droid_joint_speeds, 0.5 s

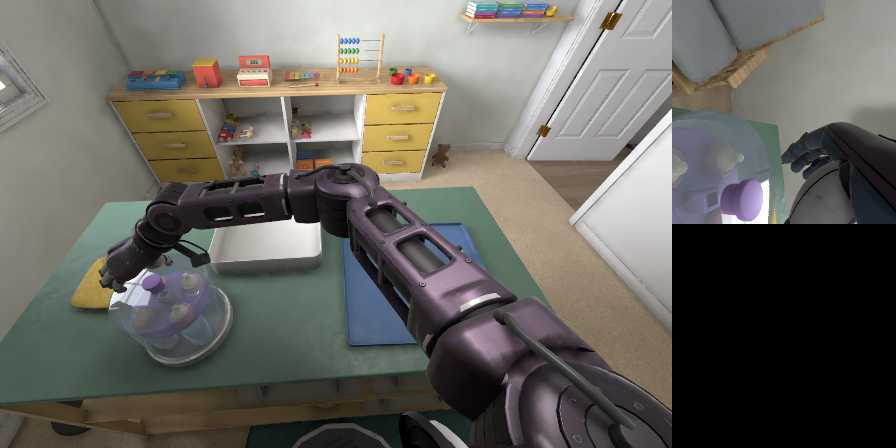R joints 82 5 -93 75 92 -39 -51, 527 192 253, 42 17 -89, -31 95 4, 71, tips 12 -3 104, 17 81 105, 3 81 105, -11 81 103, -24 82 89. Torso joints 739. Base. Head -24 47. Camera 125 -32 696, 62 -27 -73, -40 -92 0

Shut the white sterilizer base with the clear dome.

[0.15, 0.20, 0.00, 0.43, -0.13, -0.05, 0.35, 0.12, 0.000, 0.000, 0.000, 0.000, 0.000, 0.000, 0.000, 0.000, 0.000, 0.000, 0.000, 0.000, 0.000, 0.000, 0.000, 0.000, 0.000, 0.000, 0.000, 0.00, 0.00]
